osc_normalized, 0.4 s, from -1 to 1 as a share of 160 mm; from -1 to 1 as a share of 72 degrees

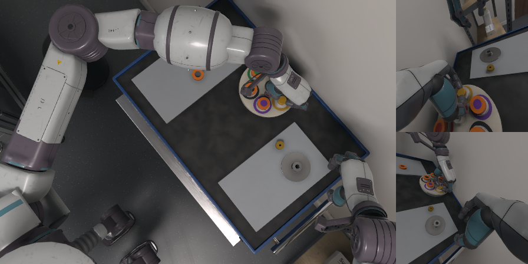R 770 -225 155, 1 0 -100, 82 57 1, 46, tips 21 25 153, 34 92 155, 9 91 155. L 845 21 54, 1 3 -100, -46 89 2, 9, tips 25 -36 133, 27 -76 135, 9 -56 79. Base. Camera 486 -25 1042, 10 13 -99, 77 -63 0

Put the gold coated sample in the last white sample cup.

[0.000, 0.000, 0.000, 0.000, 0.000, 0.000, 0.21, 0.000, 0.000, 0.000, 0.000, 0.000, 0.000, 0.000, 0.000, 0.000, 0.004, -0.003, 0.061, 0.000, 0.000, 0.000, 0.78, 0.003, 0.027, 0.001, -0.006, -0.026, 0.000, 0.000, 0.000, 0.000, 0.000, 0.000, 0.000]
